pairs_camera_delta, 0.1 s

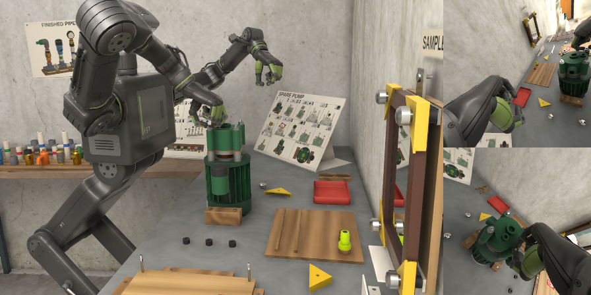R -32 -49 1103, 5 96 27, 100 -2 -8, 2, tips 18 35 106, 19 58 108, 7 45 63, -10 42 56, -21 42 51. L 151 -206 1361, -4 100 1, -56 -3 83, 8, tips 18 -30 106, 18 -64 108, 6 -44 74, -10 -40 66, -22 -39 60. Base. Camera 487, -5 -97 -25

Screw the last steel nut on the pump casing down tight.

R: position x=-2 y=+2 z=+1 rotation rx=+0.9 ry=+28.0 rz=+7.4 grip=-2 thumb thumb_x=+0 thumb_y=+6 thumb_z=-3 index index_x=+1 index_y=-9 index_z=-5 middle middle_x=+0 middle_y=+0 middle_z=+0 ring ring_x=+0 ring_y=+0 ring_z=+0 little little_x=+0 little_y=+0 little_z=+0 | L: position x=+0 y=+0 z=+0 grip=+1 thumb thumb_x=+0 thumb_y=+0 thumb_z=+0 index index_x=+0 index_y=+0 index_z=+0 middle middle_x=+0 middle_y=+0 middle_z=+0 ring ring_x=+0 ring_y=+0 ring_z=+0 little little_x=+0 little_y=+0 little_z=+0 | base forward=+0 left=+0 turn_left=+0.0
